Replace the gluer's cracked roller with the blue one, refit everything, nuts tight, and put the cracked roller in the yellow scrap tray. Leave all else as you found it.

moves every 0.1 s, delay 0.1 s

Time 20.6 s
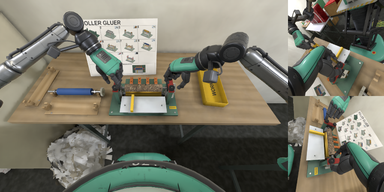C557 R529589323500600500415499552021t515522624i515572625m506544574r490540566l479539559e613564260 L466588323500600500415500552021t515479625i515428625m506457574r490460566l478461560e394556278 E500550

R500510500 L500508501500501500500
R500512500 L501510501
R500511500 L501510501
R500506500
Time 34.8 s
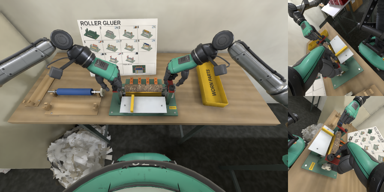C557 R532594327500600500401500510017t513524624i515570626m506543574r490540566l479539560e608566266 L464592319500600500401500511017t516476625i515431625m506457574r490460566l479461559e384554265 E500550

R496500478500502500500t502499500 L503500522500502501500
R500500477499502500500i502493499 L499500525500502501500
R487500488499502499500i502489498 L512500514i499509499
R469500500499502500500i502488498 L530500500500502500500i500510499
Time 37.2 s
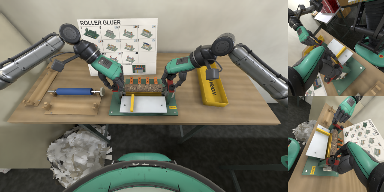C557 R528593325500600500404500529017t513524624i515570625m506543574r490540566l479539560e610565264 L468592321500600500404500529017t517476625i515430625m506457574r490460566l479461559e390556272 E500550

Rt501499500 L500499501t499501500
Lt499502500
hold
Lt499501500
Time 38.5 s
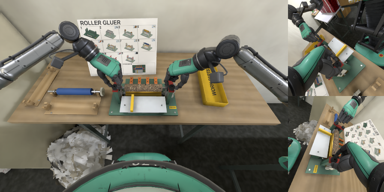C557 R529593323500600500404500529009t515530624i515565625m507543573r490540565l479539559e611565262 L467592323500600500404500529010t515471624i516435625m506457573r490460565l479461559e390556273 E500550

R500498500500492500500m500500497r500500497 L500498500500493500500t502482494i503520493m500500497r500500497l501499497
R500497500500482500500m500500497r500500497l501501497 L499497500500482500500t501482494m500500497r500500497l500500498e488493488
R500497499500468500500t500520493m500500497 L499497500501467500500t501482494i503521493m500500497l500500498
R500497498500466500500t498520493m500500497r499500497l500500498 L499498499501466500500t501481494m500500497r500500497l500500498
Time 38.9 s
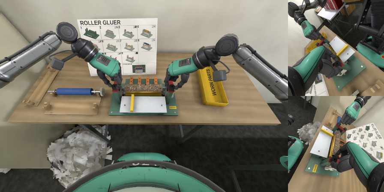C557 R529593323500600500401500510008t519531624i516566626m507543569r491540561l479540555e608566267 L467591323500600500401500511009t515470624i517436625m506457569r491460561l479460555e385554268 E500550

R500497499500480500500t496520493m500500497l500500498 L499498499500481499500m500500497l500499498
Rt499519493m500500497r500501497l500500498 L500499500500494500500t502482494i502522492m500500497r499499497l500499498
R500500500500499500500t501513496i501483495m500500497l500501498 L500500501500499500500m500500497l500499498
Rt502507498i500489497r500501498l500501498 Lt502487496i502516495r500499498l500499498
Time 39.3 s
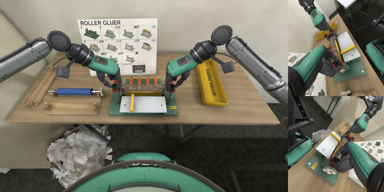C557 R529592323500600500401500484008t514531624i517565626m507543566r490540559l479540553e605566270 L467591323500600500401500485009t515470624i516436625m506457566r490459558l479460553e383553265 E500550

Rm500501498r499501498 Lt500493498i501510497m500499498r500499498
Rl500501499 Ll500499499
R500499501i501490497m500501499r500501499 L499499500t500491498i502511497m500499499r500499499
R500494501t500507499i501492498r500501500 L499493500r500498500
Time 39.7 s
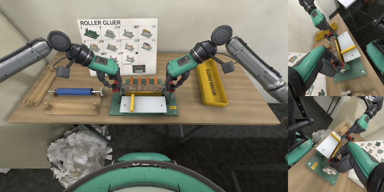C557 R529592323500600500401500484010t515530624i515565626m507544563r490542556l478541551e605566270 L467591323500600500401500485010t516471624i515436625m507456563r490458556l478459551e383553265 E500550

R501488499t500506499i501493498m500500501 L497487501
R508489495i501492498r500500501l500500501 L483494506500501500500t500491498i501511497
R516496490t501506499i501494499m500500502 L467507513500503500500t500492498i501510497
R522509486500501500500t500505499i500495499m500500502r500500502l501499502 L462515523500503500500
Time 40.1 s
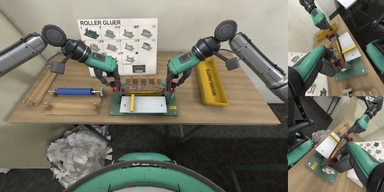C557 R531589322500600500401500484011t515529625i515565625m507544564r490542556l478542551e606565270 L464588325500600500401500486011t515471624i516436625m507455563r490457556l478458551e382552264 E500550

R526521484m500500503r500500502l501499502 L466516533500503501500i501509498
R529529487500501500500 L472517541500503501500
R530531491500501500500i501495499r500499502l500500501 L476517543500503500500
R530530498500502500500m500500501l500500501 L482522536500503500500e517506521
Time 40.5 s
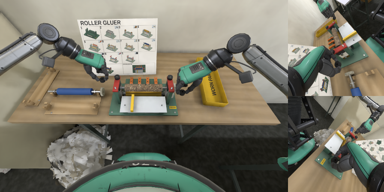C557 R543598316500600500401500486011t515529625i515565626m507544566r490542559l479541553e616562256 L448596340500600500400500491011t515472624i515436626m507455563r490457556l478458551e387555269 E500550

R530530504500504499500 L487526527501503501500
R530530509500505499500m500500501 L492528516501503501500
R529529512500505500500 L496529508501503501500
R525529513500504500500 L498529504i501508498
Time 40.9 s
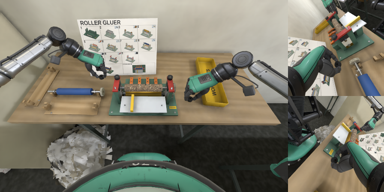C557 R556611318500600500400500492011t515529625i515565626m507544567r490541560l478541554e619561250 L442607350500600500400500496011t515472624i515436626m507455563r490457556l478458551e392558274 E500550

R520529511500504499500 L499529501501502500500
R512526507500505499500 L500529500500503500500
R505522503500504500500t501505499 L500528500
R501516501501502500500 L500523499500501500500
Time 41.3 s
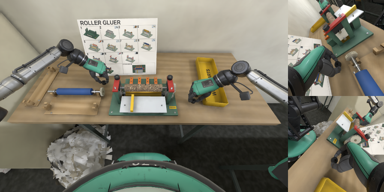C557 R563622322500600500400500497011t515529625i515565626m507544567r490541560l478541554e617563250 L442618351500600500400500499011t515472624i515436626m507455563r490457556l478458551e395561275 E500550

R500512500 L500516499
L500507500
hold
R500501499 L500500500
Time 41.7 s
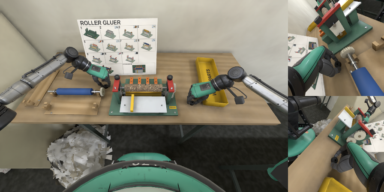C557 R563627323500600501400500499011t515529625i515565626m507544568r490541560l478541554e617565250 L442625351500600500400500500011t515472624i515436626m507455563r490457556l478458551e397564275 E500550

hold
Rt500504499i500496499 Lt500494498i501507498
Rt500502500i500498500 L500499500t500498499i500503499
R500500500t500499500i500501500 Lt500501500i500499500
Rt500499500 L500498500t500501500
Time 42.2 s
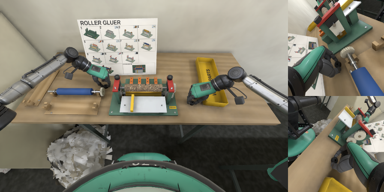C557 R563627323500600501400500499012t515528625i515566626m507544568r490541560l478541554e617565250 L442625351500600500400500500012t515473624i515435625m507455563r490457556l478458551e397564275 E500550

R500500500t500498500i500502500 Lt500501500i500498500
R500499500t500497500i500503500 Lt500502500i500498500
R500496500500501500500t500494500i500506500m500500501r500500501 L500497500500501500500t500505500i500494500m500500501r500501501l500500501
R499482500500503500500t500494500i500506500m500499503r500500502l500500502 L500484500500503500500i500494500m500501505r500502503l501502503
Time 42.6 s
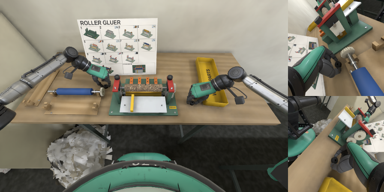C557 R563626323500600500400500500017t515525625i515569626m507544568r490541560l478541554e617565250 L442624351500600500400500500017t515475624i515432626m507455563r490457556l478458551e397564275 E500550

R498466500500505500500t500497500i500503500m500499505r500500503e509483498 L501468500500505500500i500496500m500502507r500504505l501503504
R493456503500509500500r500500503e509480499 L501457499500508500500m500501507r500502506l500501504
R487454506500512500500m499500503l500500502 L503454498500511500500m500500506l500501503
R479456510500513501500r500500502 L508454497500513500500m500499504r500499503
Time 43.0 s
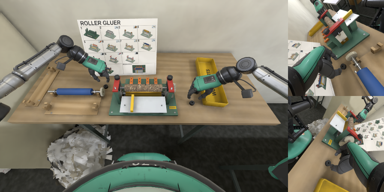C557 R560610324501600501401500512021t515522625i515572626m507543573r490541564l478540557e620558249 L443609351500600501401500512021t515478624i515428626m507457571r490460563l478460556e396559278 E500550

R472461513499513501500 L515456494499514500500m500500502r500500502l500500502e504485512
R466467517499513501500m500501501 L523461490499514500500m500500502r500500502e505487512
R462471518500513500500r500499501l501499501 L530467486500514500500r500500502l500500502e507491511
R460473519500512500500 L534473484500513500500e510494511
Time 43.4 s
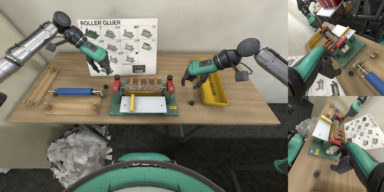C557 R546595331500600500405500531021t515522625i515572626m506544574r490541565l478540558e616561258 L452592346500600501405500532021t515479624i515428626m507457574r490460565l478461558e398553282 E500550

R461475518500512501500 L536477483499513500500
R464486517500513501500l500499501 L533491484499514500500l501500501
R469499515500514500500 L526507487500514500500
R481511510501510500500 L515516493500509499500
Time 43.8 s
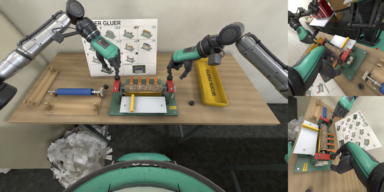C557 R531589338500600499413501549021t515522625i515572626m506544574r490540566l478539559e607565269 L465588340500600501414499550021t515479624i515428626m507457574r490460566l479461559e403554287 E500550

R493518503 L505518497
R499514499 L501512499
R501505499 L500504499500500500500
hold
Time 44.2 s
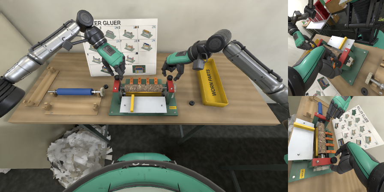C557 R529594339500600500414500552021t515522625i515572626m506544574r490540566l478539559e606567269 L467593339500600500415500553021t515479624i515428626m507457574r490460566l479461559e404556286 E500550

hold
Rt500504500i500497500 Lt500499501i500503500
Rt500507500i500494500 Lt500496501i500506500
Ri500494500 L500500500t500495500
Rt500506500i500494500 Lt500494500i500506500
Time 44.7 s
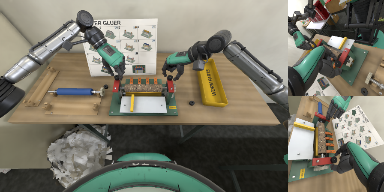C557 R529594339500600500414500552015t515526625i515569626m506544574r490540566l478539559e606567269 L467593339500600500415500553017t515477625i515432626m507457574r490460566l479461559e404556286 E500550

Rt500505500i500494500 Lt500494500i500506500
Rt500501500i500493500 Lt500495500i500501500
Rt501511497i501489497m500500499l501501499 Lt500495499i500500499
Rt502522492i503478492m500500497r500500497l501501498 Lt500495499i501509498
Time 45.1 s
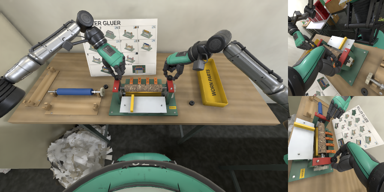C557 R529594339500600500414500552011t515529625i515565627m506544574r490540566l478539559e606567269 L467593339500600500415500553011t515471625i515434626m507457574r490460566l479461559e404556286 E500550

Rt504533486i506469485l501500497 Lt501484495i503521494m500500497r500500498l500500498
R500499500500501500500i506471486m500500497r500500497l501500497 Lt503474490i506531488r500500497
R500499500500499500500t504533486i506469486m500500497r500500497 L500499500500498500500t503470487i506534485m500500497l501500497
R500499500500483500500m500500497r500500497l500500498 L499499500500482500500m500500497r500500497
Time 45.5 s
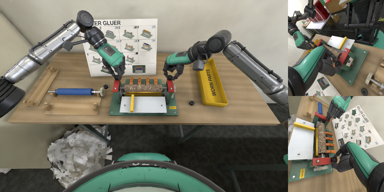C557 R529594339500600500415500552008t515531624i515563626m506544571r490540563l479539557e606567269 L467593339500600500415500553008t515469624i515436626m507457572r490460564l479461558e404556286 E500550

R500499500500464500500m500500497r500500497l500500498 L499500500500464500500m500500497r500500497l501500498
R500499500500453499500 L499500500500453500500m500500497l500500498e467499471
R499500500500448499500t502531487m500500497r500501497l500501498 L499499501500448500500t506471488m500500497r499500497l500500498
R500500500500446500500 L499499501501446500500
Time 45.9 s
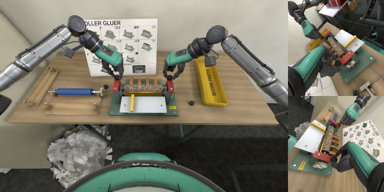C557 R529594339500600500401500510008t516531624i515564626m506544568r490540560l479539554e601566275 L467593339500600500401500512007t512469624i517437626m507457569r491460561l479461555e395557279 E500550

R500500499500448500500 L499499501501447500500t508471488m500500497r500499497l500499498
R500499499500466500500m500500497r499501498l500501498 L499499501501465499500
R500499500500486500500 Lm500500497r500499498l500499498
L499499500500497500500
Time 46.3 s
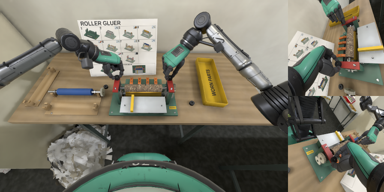C557 R529594339499600500416499445008t515531624i515564626m506544565r490541557l479541552e589563287 L467593339501600500416500446007t514469624i517437626m507457565r490459558l479460553e387555269 E500550

R500500499m500501499r500502499
Lt506470487m500499499r500499499l500499499
Rt502526490i505474489r500501500 Lt505475491i503526490
Rt501510497i502490497m500499500r500499500 Lt502490497i501510497
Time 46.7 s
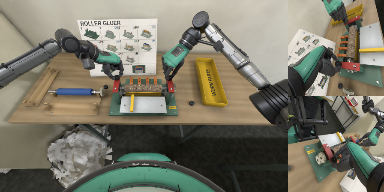C557 R529594339499600500418499443008t515531624i515564626m506545563r490543556l478541551e589563287 L467593339501600500417500444008t515469624i517437626m507456563r490458557l478459551e386555269 E500550

Rt500499500i500501500 Lt499500500i501500500m500501501r500501501l500501501
Rt500499500i500501500 Lt498501500i501499500
Rt500499500i500502500 Lt498502500i501499500
Rt500499500i500502500 Lt499502500i501499500
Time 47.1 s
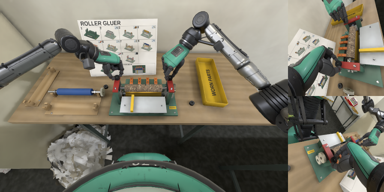C557 R529594339499600500418499443011t515529625i515565626m507544563r490542556l478541551e589563287 L467593339501600500417500444011t516471625i516434626m507457564r490459557l478459552e386555269 E500550

Rt500495500i500505500m500500502r500499501l500500501 Lt499505499i501497499m500500501r500500501
Rt500494500m500499506r500499502 Lt500505500i500495499m500500505r500501503l500500502
Ri500502500m500500507r500499506l500498505 Li499496499m500500506r500501506l501501505
R500499500t500499500m500500506r500499504l500499504 Lt500501500i498499500m500500506
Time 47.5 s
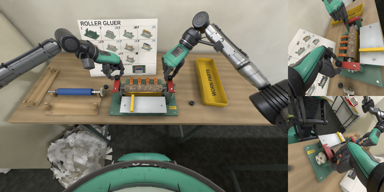C557 R529594339500600500418499443018t515524625i515570626m507543567r490541557l478541552e589563287 L467593339501600500417500444017t515476624i517430625m507457567r491460559l478460553e386554269 E500550

R501499501m500500505l501498504 L500500498m499500505l500500503
R503500511500501500500r500501504l501499503 L497500488500501501500m499500504r500500502l500500502
R506500520500502500500r500501504l501499503 L493500479500502501500r500500502l500500502
R506499509500502499500m500500502 L493500491500502500500
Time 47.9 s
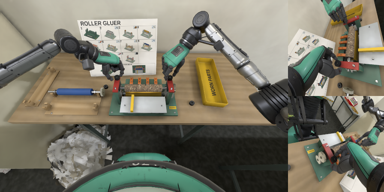C557 R530594342499600500417499444019t515523625i515572626m507543573r490540563l479539557e587561289 L466593336500600500417500445020t515476624i515426626m506457573r490460564l478460558e384553266 E500550

R505499490501502499500i500496499r500500502l500500502 L494500509500502500500i500507499r500500502
R511500482501503500500i501495499 L489500518500502500500i500509499l500500501
R516500483i502493499 L484500518500502500500i499510498
R499500482499502500500i502489499 L500500518500502501500i500512498
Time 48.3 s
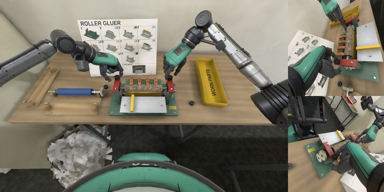C557 R533594339500600501415500447022t515523625i514578626m507543574r490541566l479539560e593563284 L463593339501600500415501448021t515476624i515424626m506457574r490460566l478461559e385554267 E500550

R476500480499502500500i502488498 L523500519500502501500i500511498
R476500493500502500500i500496499 L525500506500502500500i500502500m500499501
R489500511500503500500i499502500 L513500489500502500500i500498501
R490499518i499504501 L509500482500502500500i500496501
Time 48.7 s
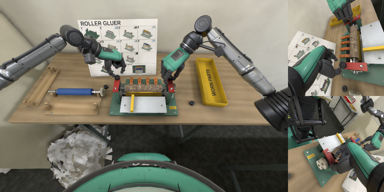C557 R527594334500600500414500449017t517523625i516566624m507543574r490541566l479539560e592565283 L468593344500600500413500450016t514477624i515434624m506457574r490460566l478461560e390556273 E500550

R486499517500502500500t494502499 L513500482500502500500t506498501e497498499
R502500518500502500500t492507498e494493508 L498500481500502499500
R524500518500502501500t494510498 L476499481500502499500t508490500
R525498504501502501500t499504499 L476498494500502500500t502496499
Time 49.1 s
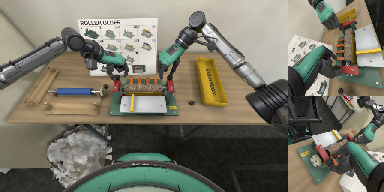C557 R527594342500600499412500453018t514523624i515570625m507543574r490541566l479539560e588562288 L469593335500600500412500453019t515478625i515430625m506456574r490460566l478461560e385553267 E500550

R511499486501502500500t501500501 L489500510500503500500t500499499
R509500480500502499500t502499501 L490500520t498501500i500506499
R513501482499502499500i502493499 L485500520500501500500i499508499
R497501483499502500500t501499500i502491499 L502500519500502501500i499511499
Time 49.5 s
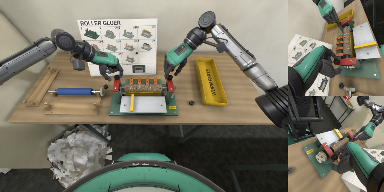C557 R532594340500600501411500455020t514525624i513577626m507543574r490541566l479539560e593563284 L464593338501600500410501456021t516475624i516423626m506456575r490460566l478461560e385553268 E500550

R475500483500502500500i502490499 L525500517500502501500i500511499
R476500496500502500500i500497500 L525500504500502500500i500503500
R489500512500502500500i499501500 L511499488500502500500i500498500
R491499518500502500500i499502500 L508499480500502500500
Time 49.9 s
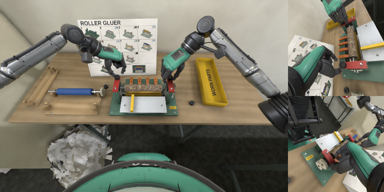C557 R527594335500600500409500459017t519523625i516568625m507543574r490541566l479539560e593565283 L469593343500600500409500459017t512477625i515433625m506456574r490460566l478461560e390555273 E500550

R487499518500502500500t494502500 L512500480500502500500
R504500518500502501500t492507499 L496500481500503499500t507494499
R526500516500502501500t494510498 L474500484t506491499
R525499502501502500500t498504499 L475499497500502500500t502496499
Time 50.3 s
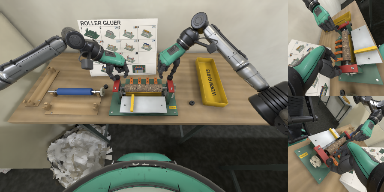C557 R528594343500600500408500462018t514523625i515569625m507543574r490541566l479539560e590563286 L468593335500600501407500463018t515477624i515431625m506456575r490460566l478461560e385554267 E500550

R510499486501502500500t501500500 L491499512499503500500t499500500
R507500480500502500500 L492500521
R512501481499502500500i502493499 L487500522500501501500i499506499
R495500483499502499500t501499500i502491499 L503500519500502501500i499510499
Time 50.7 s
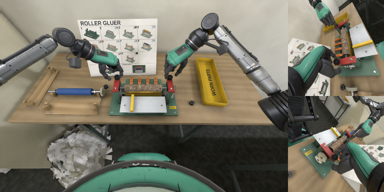C557 R532594339499600501407500464020t514525624i513577626m507543574r490541566l479539560e595564282 L464593339501600500406501466021t515475624i515423626m506456575r490460566l478461560e387555269 E500550

R473500485500502499500i502490499e498503500 L527500514i500510499
R475500498500502500500i500496500 L526500501501502500500i500503500
R491500513i499500500 L510500486501502500500i500499500e496497497
R494499520500502501500i499502500 L506499480500502500500
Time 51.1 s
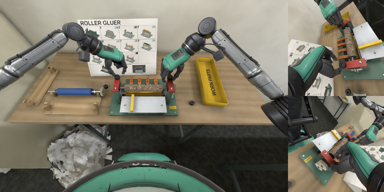C557 R526594335500600500405500468017t519523624i516568625m507543574r490541566l479539560e594565282 L469593343500600500405500469018t512477624i515432625m506456574r490460566l478461560e391556274 E500550

R489499519500503501500t493502500 L510499480499502500500t506499500
R497499515t492506499 L503500484499503499500t508494500i500499500
R510500510501502500500t494510499 L490500490500502499500t507491499
R513499505t498506499 L487499495500501500500t503495500
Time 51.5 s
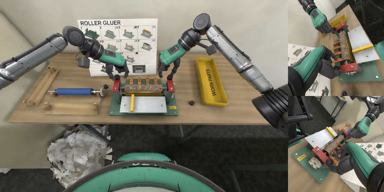C557 R525594342500600499404500470021t515520625i515569625m507543574r490541566l479539560e591564285 L471593336500600500404500472021t515480625i515431625m506456575r490460566l478461560e390555273 E500550

R506499501t501501500 Lt499499500
Lt498501500
Lt498501500
R501500500t501499500 L499500500
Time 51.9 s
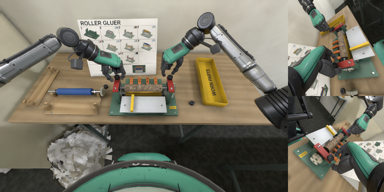C557 R528594343500600500404500472016t514525624i515569625m507543574r490541566l479539560e592564284 L468592335500600500404500473017t516476624i515430625m506456575r490460566l478461560e388555271 E500550

R509500502 L492500497
R517500503 L484500494
R512499495 L489499503500501500500
R503499483499501500500 L498500515500502500500
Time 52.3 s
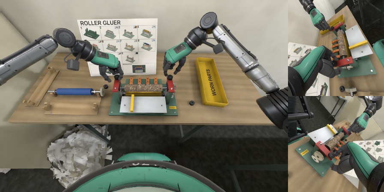C557 R532594344500600501404500472017t515524624i515569625m507543574r490541566l479539560e593563284 L465593334500600500404500473018t515476624i515430625m506456575r490460566l478461560e386554268 E500550

R505500478499502500500i501498500 L496500522
R510500480500502500500i502493499 L489499523501501501500
R493501484500502500500i502490499 L505500518500502501500i499509499
R471500489499502500500i501489499 L528501512500502500500i500510499
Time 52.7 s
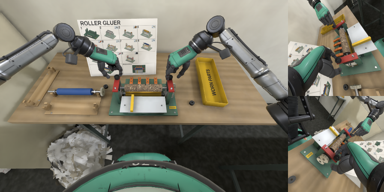C557 R534594337500600501403500474021t515524624i514577626m507543574r490541566l479539560e599565278 L462592341500600500403500476022t515476624i515423626m506456575r490460566l478461560e388555272 E500550

R475500501499502500500i500496500 L525500499500502500500
R492499514500502500500i500501500 L508499486501502500500i500501500
R496499520500502500500 L504499479501502500500i500499500
R492499520501502500500t493502500i500502500 L508500478500502500500t505497500
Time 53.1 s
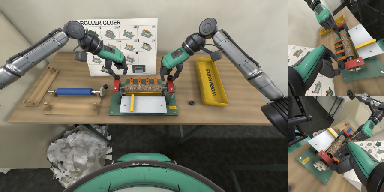C557 R526594336500600500403500477018t521522624i515567625m507543574r490541566l479539560e596566280 L470592341500600500402500479020t510479624i515432625m506456574r490460566l478461560e392556275 E500550

R507500517501502500500t492506499 L493500483499502499500t507493500
R528500511500502500500t494509499 L472500490499502499500t505491499e482491481
R525499498500502500500t499504499 L475500502500502500500t501497500
R507499484500502501500t501500500 L493499514500503500500t499500500
